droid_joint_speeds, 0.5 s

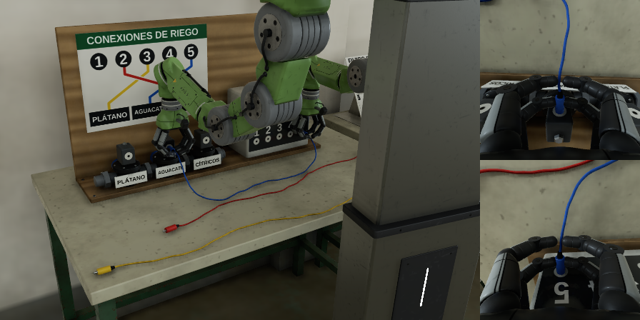R joints -2 38 22 27 146 106 50, 657 -173 65, 0 0 -100, -16 99 0, 5, tips 18 -11 131, 18 11 130, -18 12 131, -18 -12 131. L joints 16 19 27 63 54 -140 -41, 566 334 108, 0 0 -100, -19 98 0, 5, tips 18 11 130, 18 -11 131, -18 -12 131, -18 12 131. Torso joints 742. Base. Camera -801 646 704, 85 -33 -40, -36 -93 1

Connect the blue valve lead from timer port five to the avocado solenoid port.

[0.00, 0.07, -0.07, -0.03, 0.02, -0.05, 0.03, 0.77, 0.000, -0.022, 0.000, 0.000, 0.025, 0.001, 0.000, 0.031, 0.007, 0.000, -0.032, 0.007, 0.00, 0.04, -0.04, -0.03, -0.03, 0.05, -0.03, 0.78, 0.000, 0.024, 0.000, 0.000, -0.022, 0.000, 0.000, -0.030, 0.006, 0.000, 0.030, 0.008, 0.000, -0.001, 0.000, 0.000]
